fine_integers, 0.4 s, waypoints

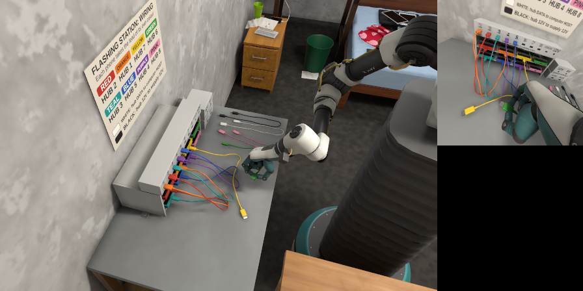R 307 -457 882, 32 1 -95, 5 -100 0, 4, tips 19 33 106, 18 59 108, 7 45 63, -11 44 56, -22 42 51. Base. Camera 889 -223 1768, -54 -35 -76, -54 84 0
30690,-45726,88223,-30911,-702,-5134,399,1856,3333,10610,1833,5947,10781,673,4518,6268,-1050,4357,5617,-2203,4212,5096,0,0,0

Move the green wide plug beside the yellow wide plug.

34906,-40694,84220,-29732,-4568,-6513,0,2020,5052,9627,2182,4203,9630,674,4516,6255,-990,4333,5539,-2165,4193,5059,-2,2,-13
